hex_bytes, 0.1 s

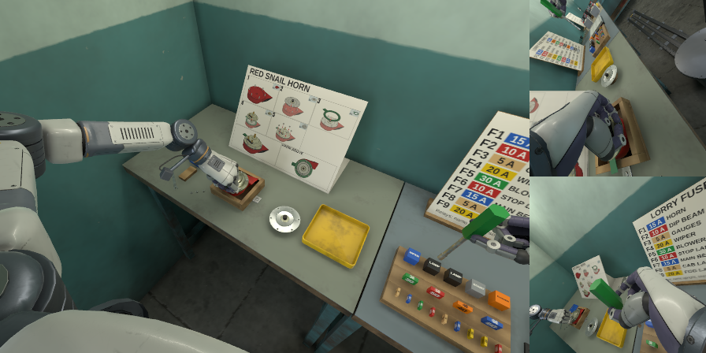R 374 384 219, -83 31 46, 48 0 88, 11, tips 15 28 124, 15 64 125, 7 45 63, -10 43 56, -22 42 51. L -114 599 484, 10 98 19, -90 0 44, 0, tips 18 -35 106, 19 -53 108, 6 -43 69, -10 -41 61, -21 -39 56. Base. Head 24 48. Camera 645, 0 74 67, 100 0 0

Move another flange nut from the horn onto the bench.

800800800800800800FFF8008008008008008008008008008008008008008008007FC7FF7F1800800800FEE800800800800800800800800800800800800800800800800800800800800
